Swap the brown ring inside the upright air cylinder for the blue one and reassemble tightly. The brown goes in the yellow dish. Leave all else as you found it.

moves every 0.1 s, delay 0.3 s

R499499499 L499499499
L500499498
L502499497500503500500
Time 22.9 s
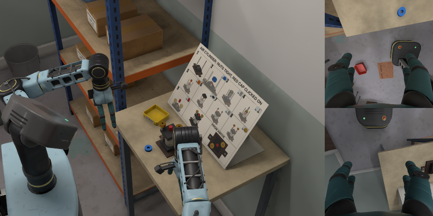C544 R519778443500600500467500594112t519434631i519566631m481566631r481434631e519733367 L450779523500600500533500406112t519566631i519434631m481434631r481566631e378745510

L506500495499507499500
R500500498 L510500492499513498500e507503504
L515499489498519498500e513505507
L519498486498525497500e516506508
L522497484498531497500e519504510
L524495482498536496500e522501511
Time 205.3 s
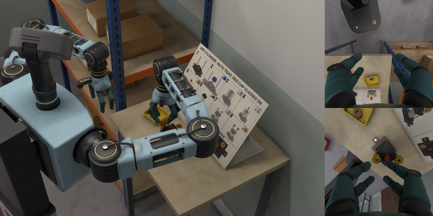C544 R507776516499600492600500494033t518476631i519525631m481520630r481479630e531729448 L446779541500600500451500587072t519544631i519456631m481456631r481544631e382732582

R529503497500435499500
R523512497500436500500r500499500
R519520498500438500500e503508488
R513525498500447499500e502507491
R507525498500458499500
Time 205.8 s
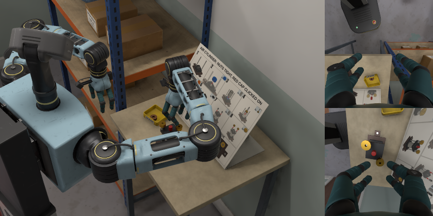C544 R520776516506600495564500577034t518475631i519525631m481525631r481475631e532729444 L446779541500600500451500587072t519544631i519456631m481456631r481544631e382732582

R502520498500474499500
R500514499t500505500i500495500m500495500r500505500
R499509499t500510500m500490500r500510500
R499505500500499500500i500494500
Rt500504500i500494500m500496500r500505500
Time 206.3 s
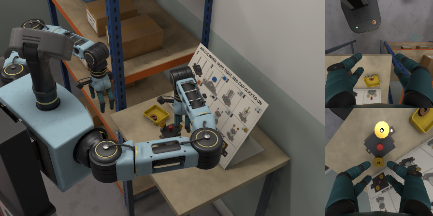C544 R523785515508600499513500599033t518475631i519524631m481525631r481475631e533732441 L446779541500600500451500587072t519544631i519456631m481456631r481544631e382732582

Rt500499500i500494500m500497500r500503500
Rt500506498i500491497m500493498r500507498
Rt500513496i500483493m500484494r500516494
Rt500513495r500515493
Rt500508497i500491496m500496498r500504498
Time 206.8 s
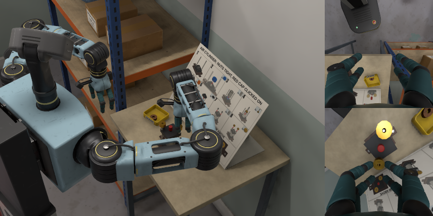C544 R523786516508600499512500599021t518481631i519518632m481515631r481485631e533733441 L446779541500600500451500587072t519544631i519456631m481456631r481544631e382732582

R499500498500504500500t500510497i500487495m500497499r500503499
R499500498500511500500t500511496i500484493m500495497r500505497
R499500496500521500500t500513495i500481492m500492496r500508496
R498500495500530500500t500511496i500484493m500495497r500505497
R497500494500536500500t501512496i500482493m500493497r500507497
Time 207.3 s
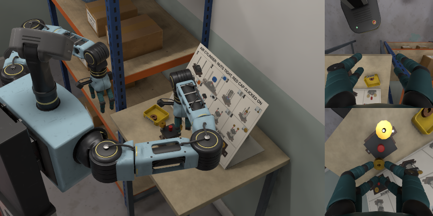C544 R523787515508600498516500599019t518483631i519518631m481507627r481494627e533733441 L446779541500600500451500587072t519544631i519456631m481456631r481544631e382732582

R497499494500540500500t501514494i500479491m500491495r500509495
R496499494500541500500t501515494i500477490m500489494r500511494
R496499495500541500500e500498501
R495499495500541500500
R495499496500541500500
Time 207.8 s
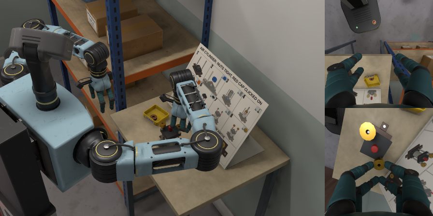C544 R522787513506600495561500579019t518483630i519518631m481506627r481494627e533734441 L446779541500600500451500587072t519544631i519456631m481456631r481544631e382732582

R494500497500541500500
R494499497500541500500
R494499498500541500500
R494499498500541500500
R494499499500537499500
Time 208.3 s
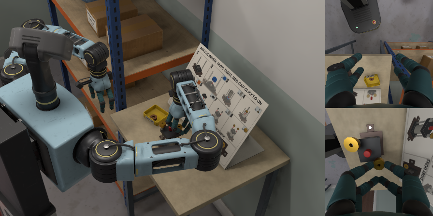C544 R520787512502600492595500532019t518483630i519518631m481506627r481494627e533734441 L446779541500600500451500587072t519544631i519456631m481456631r481544631e382732582

R495499499500529499500
R497500500500521500500e500497501
R498500502501516500500
R498499503501514500500
R498499502500514500500
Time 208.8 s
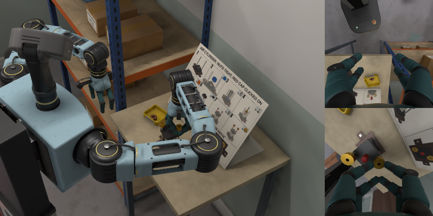C544 R518787511499600491599500484018t518483630i519517630m481506627r481494627e533735441 L446779540500600500451500587072t519544631i519456631m481456631r481544631e382732582

R499499502500513500500
R499499502500511500500
R499500502501509500500
R500500502501508500500
R499500501500507500500
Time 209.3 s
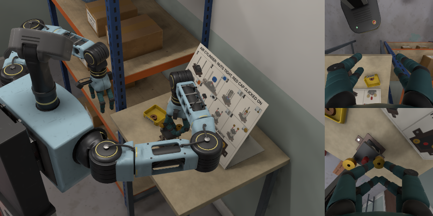C544 R517787511497600492594500466018t518483630i519517630m481506627r481494627e533734441 L446779540500600500451500587072t519544631i519456631m481456631r481544631e382732582

R499499501500507500500
R499499501500506500500
hold
hold
hold
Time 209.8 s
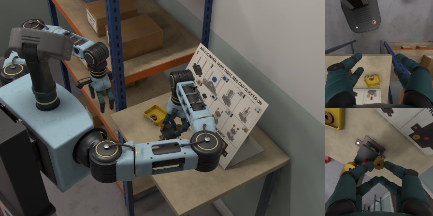C544 R517787512496600492590500456018t518483630i519517630m481506627r481494627e533734441 L446779541500600500451500587072t519544631i519456631m481456631r481544631e382732582

hold
R500495500t500508497i499489496m500494497r500506497
R500489499t499500500i500501500m500501500r500499500
R502479497501500499500t500498500i500502500m500502500r500498500
R506471494t500496500i500504500m500504500r500496500
R514474485502500499500t501489500i500511500m500514502r500486502
R524479477502500499500t501485500i500515500m500522503r500477503
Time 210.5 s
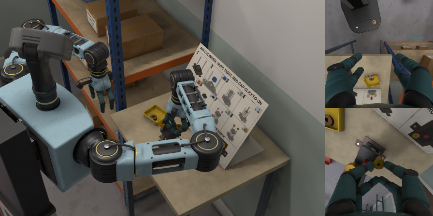C544 R517785512496600492589500455020t518482631i519518631m481507627r481493627e533733441 L446779541500600500451500587072t519544631i519456631m481456631r481544631e382732582

R535484468503500499500m500521503r500478503
R542487462503500498500t500493500i500508500m500515502r500484502
R545488458503500498500m500509501
R545489457502500498500m500505501e496495458
R541489461502500498500
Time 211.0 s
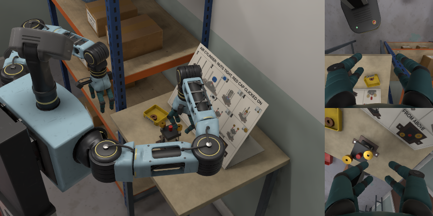C544 R526775504497600496589501455048t519467631i519532631m481527630r481472630e534731429 L446779541500600500451500587072t519544631i519456631m481456631r481544631e382732582

R535491466
R526493475501500499500r500499500
R517495483
R509497491
hold
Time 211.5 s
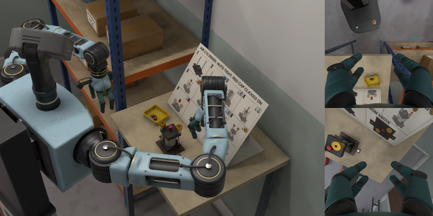C544 R543771488499600500589500454052t518466631i519534631m481534631r481467631e532730413 L446779540500600500451500587072t519544631i519456631m481456631r481544631e382732582

hold
hold
hold
hold
hold
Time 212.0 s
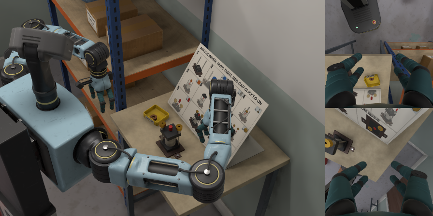C544 R547770485500600500589500455052t518466631i519534631m481534631r481466631e532729411 L446779541500600500451500587072t519544631i519456631m481456631r481544631e382732582

R498499500
hold
hold
hold
hold
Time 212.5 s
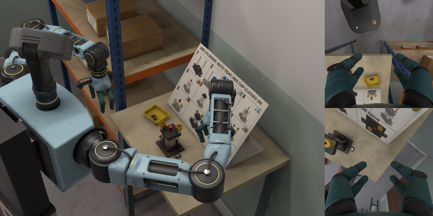C544 R547770485500600500589500455052t518466631i519534631m481534631r481466631e532729411 L446779540500600500451500587072t519544631i519456631m481456631r481544631e382732582

hold
hold
hold
hold
hold
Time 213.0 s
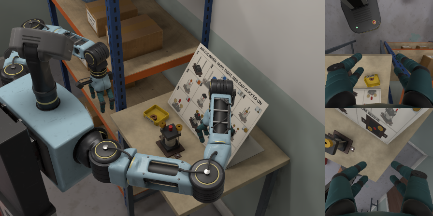C544 R547770485500600500589500455052t518466631i519534631m481534631r481466631e532729411 L446779541500600500451500587072t519544631i519456631m481456631r481544631e382732582

done
